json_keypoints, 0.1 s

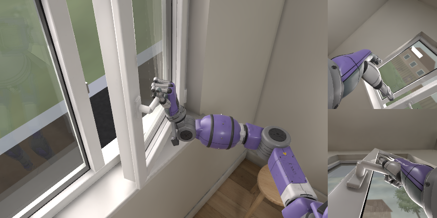R 476 -588 1436, 90 -17 40, -40 -1 91, 0, tips 66 95 79, 22 37 57, 5 40 52, -12 43 59. L 316 100 1527, 34 -94 -3, -94 -34 -2, 96, tips 15 12 123, 21 -106 124, 4 -106 125, -13 -107 122. Camera 442 152 2055, -3 -72 -70, -100 6 -2
{"right": {"points": [367.3, -567.8, 1388.4, 479.7, -587.6, 1426.8, 471.6, -587.8, 1445.1], "thumb": [65.7, 95.1, 79.0], "index": [22.2, 37.0, 57.4], "middle": [5.1, 40.5, 52.1], "ring": [-11.8, 42.9, 58.9]}, "left": {"points": [274.8, 212.3, 1530.1, 261.7, 79.7, 1525.7, 370.6, 119.6, 1527.6], "thumb": [15.0, 12.0, 123.1], "index": [21.1, -105.6, 124.2], "middle": [3.9, -106.2, 125.3], "ring": [-12.6, -106.9, 121.5]}}

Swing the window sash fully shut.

{"right": {"points": [360.2, -566.5, 1393.3, 474.0, -586.0, 1427.6, 466.6, -586.6, 1446.1], "thumb": [64.5, 95.9, 79.9], "index": [22.6, 41.3, 57.4], "middle": [5.6, 45.0, 53.4], "ring": [-11.9, 44.5, 57.1]}, "left": {"points": [272.0, 214.4, 1529.9, 258.8, 81.9, 1525.7, 367.7, 121.8, 1527.7]}}
